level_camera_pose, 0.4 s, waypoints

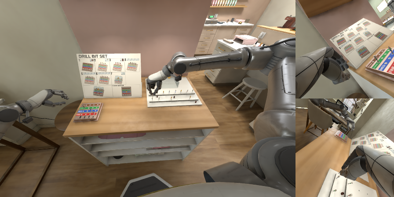R 32 409 457, -6 100 0, -100 -6 6, 0, tips 17 41 134, 18 58 136, 7 48 74, -11 45 66. L -518 441 423, 21 82 53, -30 57 -76, 15, tips 16 -35 134, 24 -66 136, 6 -66 135, -11 -67 131. Base. Head -14 45. Camera 517, 0 71 71, 100 0 0
R508602364494600500400494506000t500500500i500500500m500500500r500500500 L371610356521582553470557424015t500500500i500500500m500500500r500500500 B500500500 E500500

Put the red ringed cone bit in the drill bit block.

R471602355494600502405493530000t500505499i501494499 L371610356521582553470557424014t500501501m500500501r500499500 E501500
